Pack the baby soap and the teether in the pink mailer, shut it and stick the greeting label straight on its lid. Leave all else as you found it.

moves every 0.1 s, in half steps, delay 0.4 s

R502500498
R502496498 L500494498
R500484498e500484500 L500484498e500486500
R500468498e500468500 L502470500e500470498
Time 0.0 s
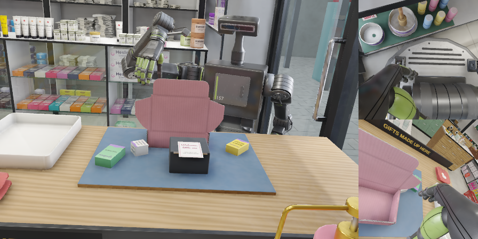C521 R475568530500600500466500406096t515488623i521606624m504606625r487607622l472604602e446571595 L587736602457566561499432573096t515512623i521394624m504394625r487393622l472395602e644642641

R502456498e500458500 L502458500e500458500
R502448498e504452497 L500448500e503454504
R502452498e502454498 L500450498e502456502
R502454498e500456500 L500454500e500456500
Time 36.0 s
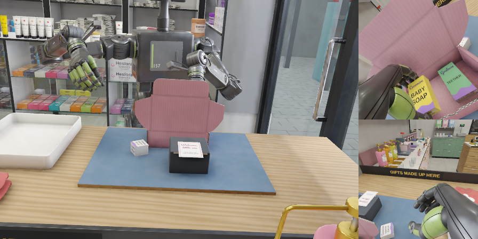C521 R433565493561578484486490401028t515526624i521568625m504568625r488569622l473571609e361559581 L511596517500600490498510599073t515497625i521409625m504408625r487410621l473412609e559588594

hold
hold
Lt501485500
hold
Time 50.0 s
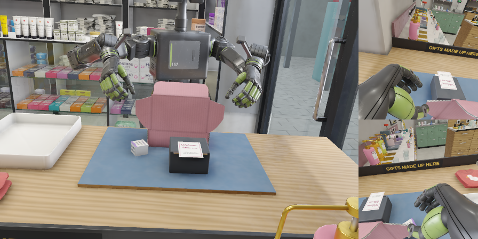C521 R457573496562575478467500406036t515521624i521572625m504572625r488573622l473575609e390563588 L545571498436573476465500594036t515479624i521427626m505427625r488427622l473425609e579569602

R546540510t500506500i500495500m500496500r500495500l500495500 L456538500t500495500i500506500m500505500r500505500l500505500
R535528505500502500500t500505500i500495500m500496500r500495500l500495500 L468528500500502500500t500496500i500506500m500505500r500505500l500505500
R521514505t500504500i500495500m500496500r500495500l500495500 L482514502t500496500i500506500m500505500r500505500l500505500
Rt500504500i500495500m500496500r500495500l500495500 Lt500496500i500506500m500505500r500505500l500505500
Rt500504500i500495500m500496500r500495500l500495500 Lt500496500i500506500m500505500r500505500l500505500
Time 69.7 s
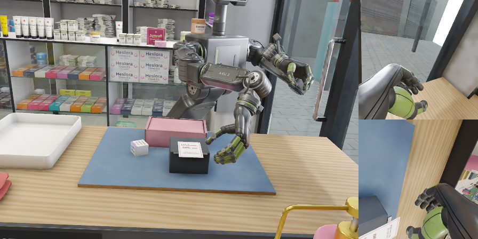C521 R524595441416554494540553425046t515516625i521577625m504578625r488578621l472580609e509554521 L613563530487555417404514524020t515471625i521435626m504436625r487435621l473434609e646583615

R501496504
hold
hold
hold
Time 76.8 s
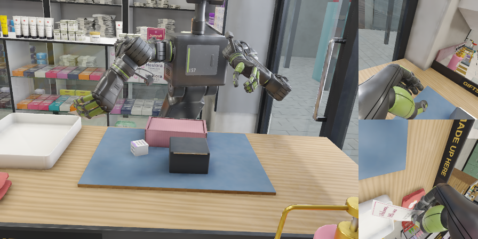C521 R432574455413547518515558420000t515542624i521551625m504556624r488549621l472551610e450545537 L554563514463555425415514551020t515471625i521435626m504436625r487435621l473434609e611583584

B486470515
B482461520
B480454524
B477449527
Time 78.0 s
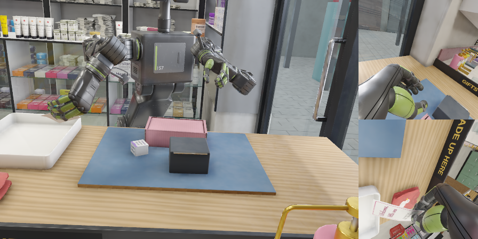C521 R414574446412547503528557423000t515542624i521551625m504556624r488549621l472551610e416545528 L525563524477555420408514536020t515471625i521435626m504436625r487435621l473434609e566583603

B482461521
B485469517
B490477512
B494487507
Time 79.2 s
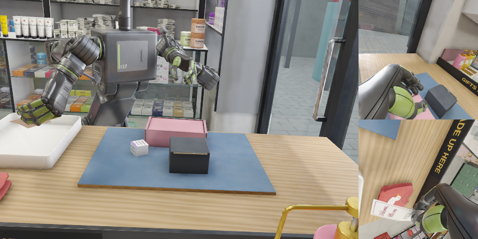C521 R402574436412547491538558427000t515542624i521551625m504556624r488549621l472551610e395545519 L501563528487554417404514524020t515471625i521435626m504436625r487435621l473434609e534583612

R503496506 L503498504
R499502504e504508499 L501504504e500506498
R497518504e506522499 L498518502e500520498
R499536504e506538501 L498536502e500538500
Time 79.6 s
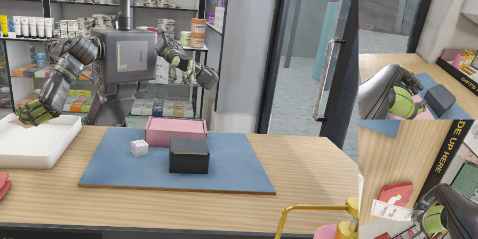C521 R401575436412547491538557428000t515542624i521551625m504556624r488549621l472551610e394545519 L500563528488555417404514524020t515471625i521435626m504436625r487435621l473434609e534583612

R501544504e506548499 L500546502e498548502
R501548504e504548499 L501550504e499550504
R501546504e504544499 L501546504e501546504
R501536504t503507497i499493497m500497498e506540501 L501538504e500540500
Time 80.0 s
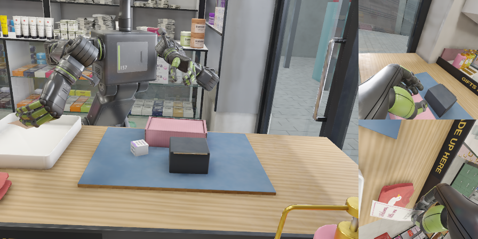C521 R401578436412547491538558428000t515542624i521551625m504556624r488549621l472551610e394549519 L500566528488555417404514524020t515471625i521435626m504436625r487435621l473434609e534587612

R501520504e508532501 L501522504e499530494
hold
hold
hold
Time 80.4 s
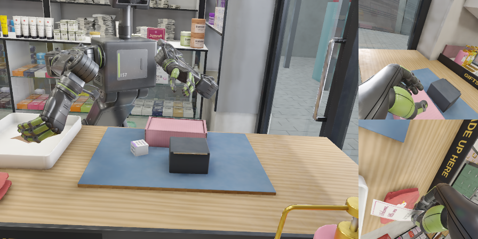C521 R401589436412547491538558428000t515542624i521551625m504556624r488549621l472551610e394559519 L500577528488555417404514524020t515471625i521435626m504436625r487435621l473434609e534597612

hold
hold
R509494509498484498500 L526482501503514492500t500494500i500506500m500505500r500505500l500505500
R518488516497468496500 L552466499506528485500
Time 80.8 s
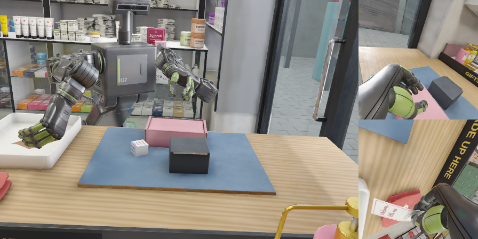C521 R401590436412547491538557427000t515541623i521550625m504555623r488549621l472551610e394560519 L500578528488554417404514524020t515471625i521435626m504436625r487435621l473434609e534599612

R519484522497462496500 L563460500508532481500t500494500i500506500m500505500r500505500l500505500
R521484521497462496500 L557464501508534481500t500496499i500503499m500501500r500503500l500503500
R519488520497462496500 L550468495506534481500t500491497i500505498m500502499
R519490518497462496500 L545474490506532481500t500499500i500501500m500501500
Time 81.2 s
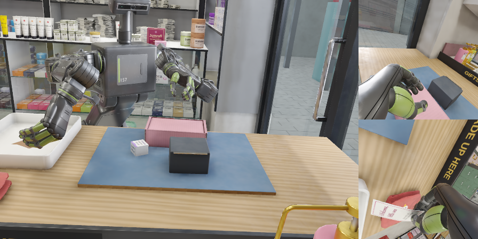C521 R402590436413547487541557429000t515541623i521550625m504555623r488549621l472551610e391561519 L502578527486556418405516527018t515470625i521437626m504437625r487436621l472435609e535598613

R520488517497462496500 L541480487505532479500e527470533
R521486519497464496500 L534488485503532479500
R521486521497464496500 L528496482501532480500
R521488519497462496500 L519504477501532478500t500501500
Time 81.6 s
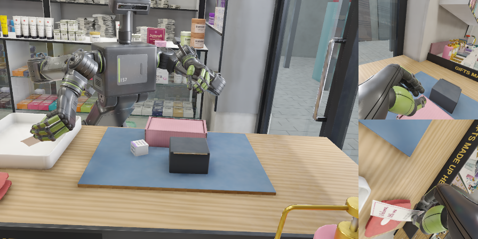C521 R407587439423549459564554445000t515541623i521550625m504555623r488549621l472551610e374563520 L515570527474564428420527553002t515460623i521444624m504442625r487442621l473440609e547590626

R521488519497462494500 L508514471501532478500
R521488519497462494500 L497524466501530478500
R521490519497462496500 L492530467499530476500
R521490519497462496500e470498514 L492530467497530476500
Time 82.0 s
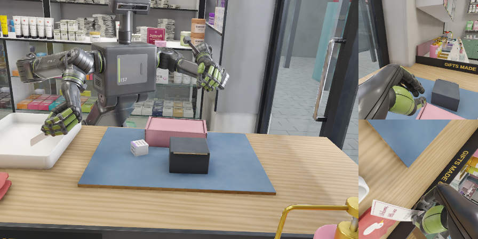C521 R412585442439550439578551464000t515541623i521550625m504555623r488549621l472551610e365564523 L522569523468571437440536571005t515463624i521443625m504442625r487442621l473440609e550586630

R521490521497462496500 L492528469497530476500
R523488523496462497500 L492526471495530476500
R526490525496462497500 L492522473495530476500
R526492525497462496500 L493522475495530476500
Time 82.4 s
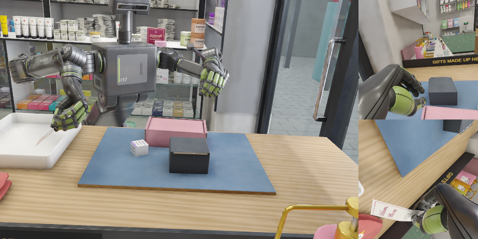C521 R417584445458550425586548484000t515541623i521550625m504555623r488549621l472551610e359565525 L521573516468577445462543582006t515464624i521443625m504442625r487442621l473440609e549585627

R526492525497462496500 L493520477493530477500
R526492527497462494500t502509498m500499500 L495522476493530477500
R530492530497462494500 L495520478493530475500
R533494532496462497500 L493516481493530475500
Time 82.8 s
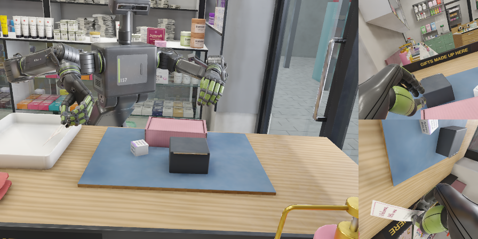C521 R424582449486549414588546511000t515541623i521550625m504555623r488549621l472551610e352565528 L519580509470582451493549587006t515464624i521443625m504442625r487442621l473440609e546585621

R537498537496462497500 L496514482493528477500
R542500543495462495500 L496512486493524481500
R549502552495462495500 L497506492496514488500
R554504559495462495500
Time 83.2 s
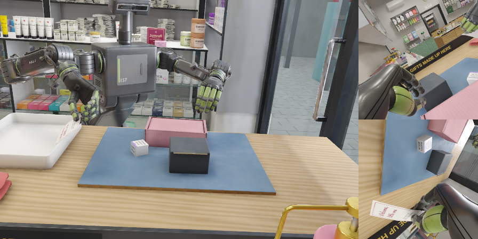C521 R431581455512547413583543535000t515541624i521551625m504556624r488549621l472551610e349567529 L518586503474585454521551583006t515464624i521443625m504442625r487442621l473440609e541585614

R559504563495462495500e508504497
R559504563495462495500e509504495
R561502561495462493500e515508492
R558502559493464493500e519510489
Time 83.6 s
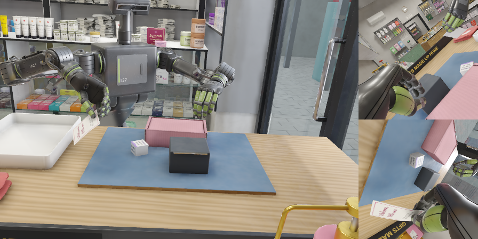C521 R441581465538543418572542555000t515542624i521551625m504556624r488549621l472551610e349569530 L517588500477587455538550578006t515464624i521443625m504442625r487442621l473440609e538585610

R558498559493464493500
R560498559493462493500
R560496555493462491500 L501498504
R558496555495462493500
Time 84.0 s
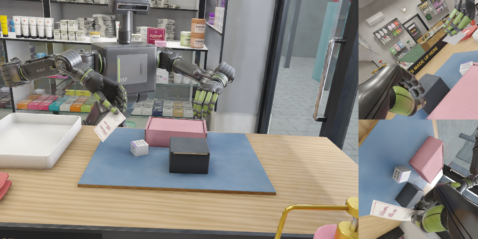C521 R453582476559539429558541570000t515542624i521551625m504556624r488549621l472551610e350570529 L517588500478587455538550578006t515464624i521443625m504442625r487442621l473440609e538585611

R558494555495462493500
R560494555493464491500e548512481
R561496552493464491500e550512483
R562496554493462493500e560510482
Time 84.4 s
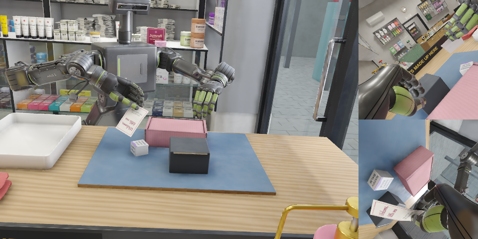C521 R468582491580530449537542583000t515542624i521551625m504556624r488549621l472551610e358573525 L517588500478587455538550578006t515464624i521443625m504442625r487442621l473440609e538585611

R561500552493462493500
R559506551493464493500
R550516544495470493500
R537522535497478494500
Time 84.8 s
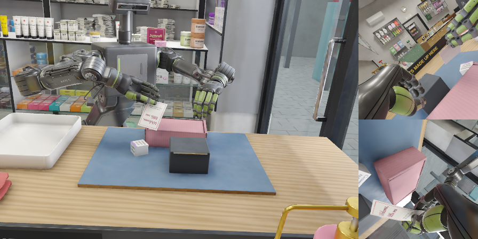C521 R481581503593523472516544588000t515542624i521551625m504556624r488549621l472551610e369576521 L517588500478587455538550578006t515464624i521443625m504442625r487442621l473440609e538585611

R519516520498488498500
R505504507
hold
hold
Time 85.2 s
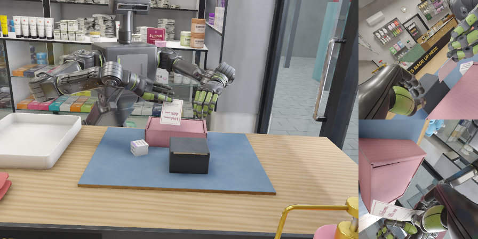C521 R493584513598518495496548588000t515542624i521551625m504556624r488549621l472551610e381580519 L518588500478587455538550578006t515464624i521443625m504442625r487442621l473440609e538585611

hold
hold
R500498500
hold
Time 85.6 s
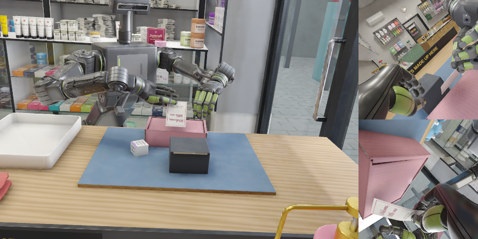C521 R495585515598517498494548587000t515542624i521551625m504556624r488549621l472551610e382581519 L517588500478587455538550578006t515464624i521443625m504442625r487442621l473440609e538585611

hold
hold
R501510510498500500500
R502522518 L496498503
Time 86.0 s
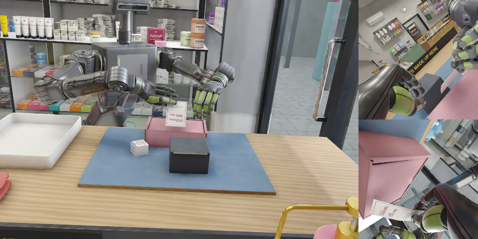C521 R495585515598517498494548587000t515542624i521551625m504556624r488549621l472551610e382581519 L518588500478587455538550578006t515464624i521443625m504442625r487442621l473440609e538585611

R503530522496502499500 L478500505
R503530522e488510504 L459504510
R503528522 L445508511500502500500
R503528522496500501500 L443512510
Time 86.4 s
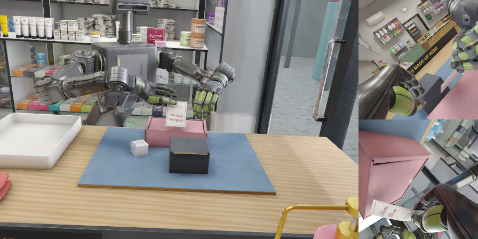C521 R495586515598517498494549587000t515542624i521551625m504556624r488549621l472551610e382581519 L517588500478587455538550578006t515464624i521443625m504442625r487442621l473440609e538585611

R503528522 L453520508
R502520518498502500500 L465530507e501512504
R501510510 L481542507e499522506
L495546505e497526506
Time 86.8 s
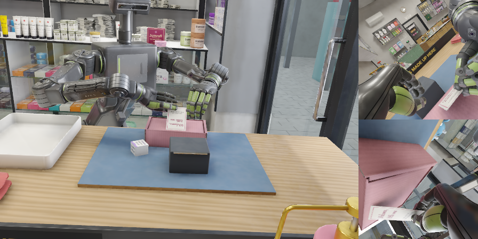C521 R495593520599517496495550586000t515542624i521551625m504556624r488549621l472551610e380584520 L508590501478587456539550578006t515464624i521443625m504442625r487442621l473440609e538587611

L501540504
R501498504 L503528504
Rt502506498i500494498 L500520502
Rt502507497m500498499 Lt498507502
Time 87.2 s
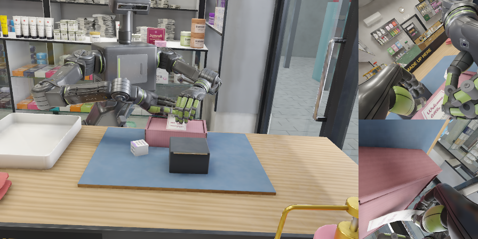C521 R496597522598517495496552585000t515542624i521551625m504556624r488549621l472551610e379586521 L502597502478587455539550577006t515464624i521443625m504442625r487442621l473440609e538591613

Rt502508497 Lt498510503
Rt501506498i499495498 Lt498512504
Rt500504499i499497499m500500501 L500512502t497514504
Rt500501499i500499499m500500501 Lt497515504
